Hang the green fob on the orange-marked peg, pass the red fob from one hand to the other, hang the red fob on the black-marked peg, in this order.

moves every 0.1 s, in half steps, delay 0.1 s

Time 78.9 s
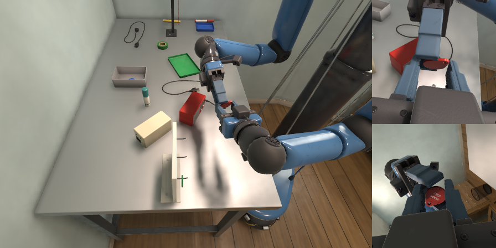C552 R532607347519526405509596528032e597604423 L534608349482535592598500519032e620601320

hold
hold
L500500500
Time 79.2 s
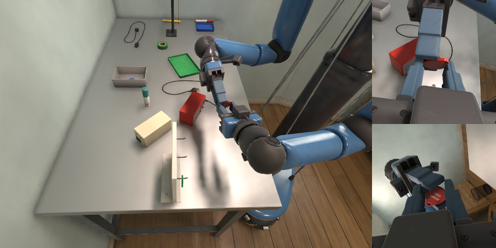C552 R532607347519526405509596528032e597604423 L534608349482535592598500519031e620601320

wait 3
R500500500500500500510
hold
hold
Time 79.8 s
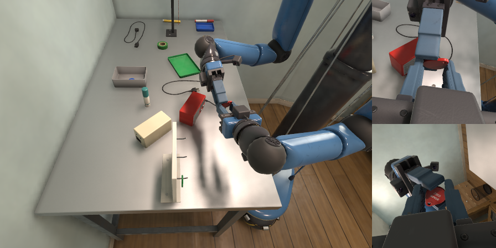C552 R532607347519526405509596528038e597604423 L534608349482535592598500519031e620601320

hold
R500498507 L502502492
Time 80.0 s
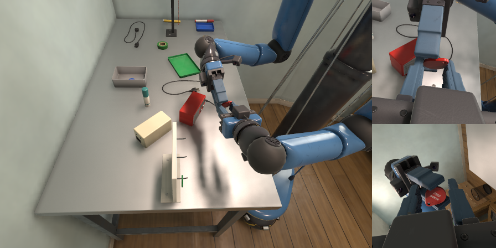C552 R532607347519526405509596528042e597604423 L534608349482535592598500520031e620601320

R498494515 L505506478500498500500
R495490529500500500528 L502508473500492496500
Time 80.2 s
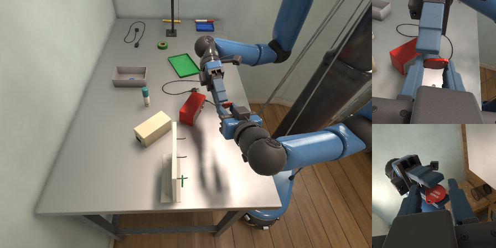C552 R532606349519526405509596528042e597604423 L535609346481535592598500520031e620601320

R492488543 L494510475501482490500
R490486549 L487512480499474487500
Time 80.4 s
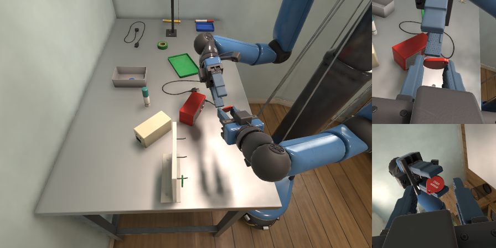C552 R531605353519526405509596528070e597604422 L534610343477535591596496526031e621601320

R490486549 L485512483497470483500
R492488543 L484510486498468482500
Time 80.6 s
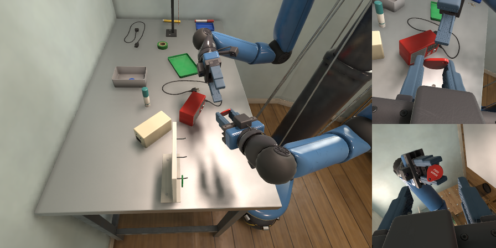C552 R530604359519526405509596528070e597604421 L533612341469538587592490537031e624602320

R494490532 L484510489498468482500
R496494519 L485510488498470482500
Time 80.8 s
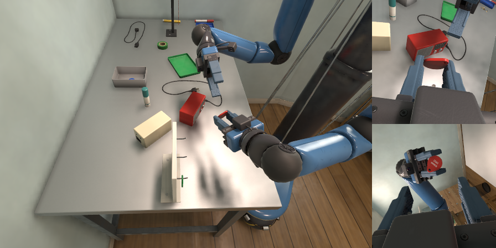C552 R529602363519526405509596528070e596604420 L531613340461541583586484548031e626603321

L484510486499470484500
L484510489499470484500
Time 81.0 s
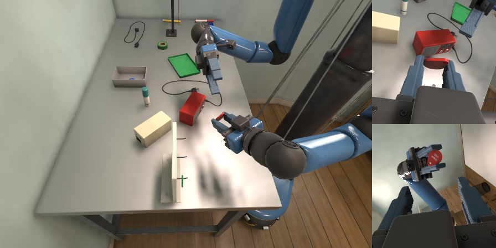C552 R529602364519526405509596528070e596604420 L529614339455544578579479558031e628603322

L484510489498470482500
L486510490497470483500
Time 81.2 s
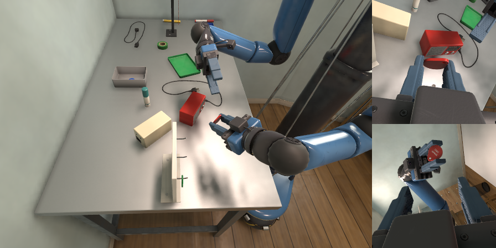C552 R529602363519526405509596528070e596604420 L527615337449548572570474567031e630603323

L486510490497470483500
L484508489498468482500
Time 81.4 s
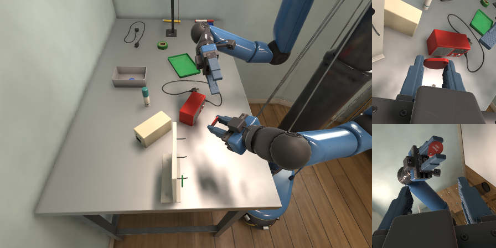C552 R529602363519526405509596528070e596604420 L525616336444552565560471575031e632604324

L484508489499470484500
L486510490499470484500
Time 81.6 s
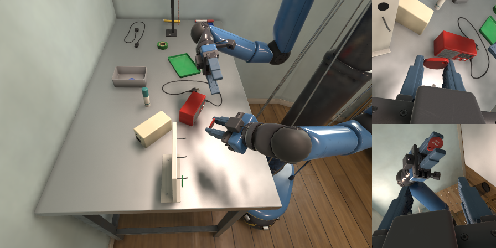C552 R529602364519526405509596528070e596604420 L524617335441556558548467581031e632604325

L486508490498470482500
L486508490498470482500
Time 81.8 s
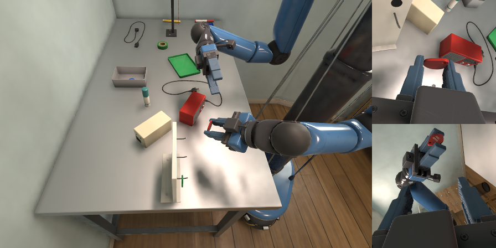C552 R529602363519526405509596528070e596604420 L522618334438560551536465586031e633604325

L485508491497470483500
L485508491497470483500
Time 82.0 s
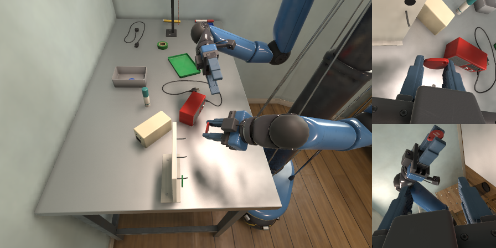C552 R529602363519526405509596528070e596604420 L520619333437565543523464590031e632604326

L485508491498468482500
L485508491498468482500
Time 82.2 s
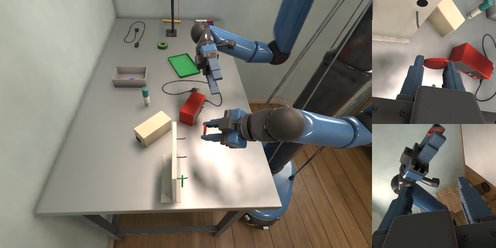C552 R529602363519526405509596528070e596604420 L519620332437570534510463592031e631603326

L483508492499470484500
L479510492498474485500
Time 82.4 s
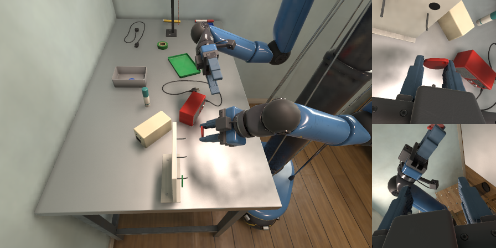C552 R529602363519526405509596528070e596604420 L517621330438574527496463593031e628603326

L472514494499480487500
L471514495499486491500
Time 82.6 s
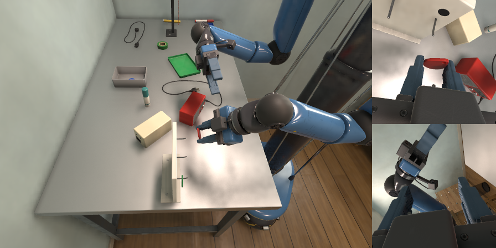C552 R529602363519526405509596528070e596604420 L514623330440577521487464592031e624602326

L473514498
L480508498
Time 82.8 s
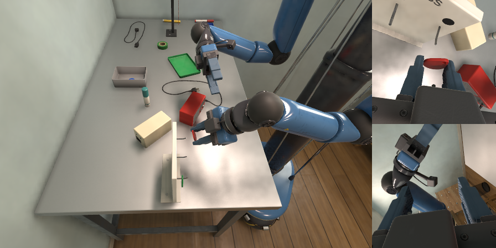C552 R529602363519526405509596528070e596604420 L511625330441578519484465592031e622602326

hold
L500500500
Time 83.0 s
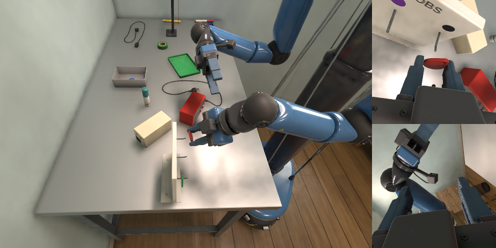C552 R529602363519526405509596528070e596604420 L509625329441578520484465592031e620601326

hold
hold
